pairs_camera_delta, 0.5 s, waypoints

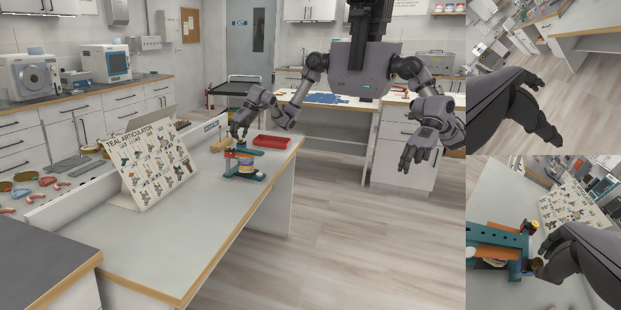R 36 -92 1516, -2 93 37, -83 19 -52, 23, tips 15 28 124, 22 66 125, 5 66 125, -11 40 66, -27 38 59. L 620 35 1089, 0 93 37, 76 -24 60, 96, tips 15 10 124, 26 -103 125, 5 -104 125, -11 -40 66, -27 -37 59. Base. Camera 650, 0 -93 -37

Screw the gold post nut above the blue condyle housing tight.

R: position x=+1 y=-1 z=+2 rotation rx=+0.2 ry=-57.5 rz=-23.4 grip=-1 thumb thumb_x=+0 thumb_y=+1 thumb_z=+0 index index_x=+0 index_y=+0 index_z=+0 middle middle_x=+0 middle_y=+0 middle_z=+0 ring ring_x=+0 ring_y=+1 ring_z=-1 little little_x=+0 little_y=+0 little_z=+0 | L: position x=+0 y=-1 z=+0 rotation rx=-0.1 ry=+0.3 rz=-0.1 thumb thumb_x=+0 thumb_y=+0 thumb_z=+0 index index_x=+0 index_y=+0 index_z=+0 middle middle_x=+0 middle_y=+0 middle_z=+0 ring ring_x=+0 ring_y=+0 ring_z=+0 little little_x=+0 little_y=+0 little_z=+0 | base forward=+0 left=+0 turn_left=+0.0
